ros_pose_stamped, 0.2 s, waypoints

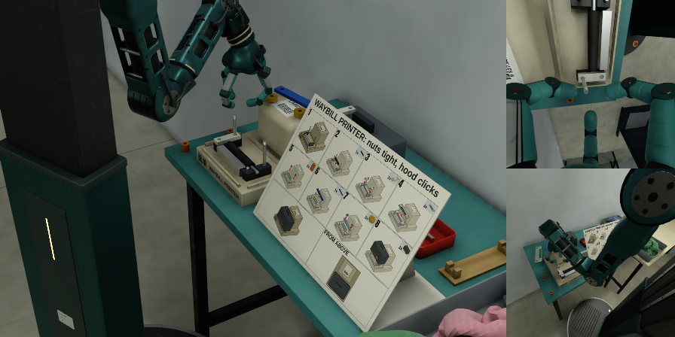R 374 -32 162, -16 7 -98, -57 80 15, 41, tips 0 -29 136, 25 14 136, -25 14 136. Base. Camera -841 -956 994, 68 49 -55, 59 -81 0
pose: {position: {x: 0.3744, y: -0.0320, z: 0.1620}, orientation: {x: 0.307, y: -0.948, z: -0.059, w: 0.064}}
gripper: {position: 0.0409}
thumb: {thumb_x: 0.0000, thumb_y: -0.0287, thumb_z: 0.1363}
index: {index_x: 0.0250, index_y: 0.0144, index_z: 0.1361}
middle: {middle_x: -0.0249, middle_y: 0.0144, middle_z: 0.1364}
base: {forward: 0.0000, left: 0.0000, turn_left: 0.000}

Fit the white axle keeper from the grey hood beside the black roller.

pose: {position: {x: 0.4100, y: -0.0622, z: 0.1819}, orientation: {x: 0.307, y: -0.949, z: -0.048, w: 0.055}}
gripper: {position: 0.0414}
thumb: {thumb_x: 0.0000, thumb_y: -0.0295, thumb_z: 0.1368}
index: {index_x: 0.0243, index_y: 0.0142, index_z: 0.1364}
middle: {middle_x: -0.0253, middle_y: 0.0143, middle_z: 0.1365}
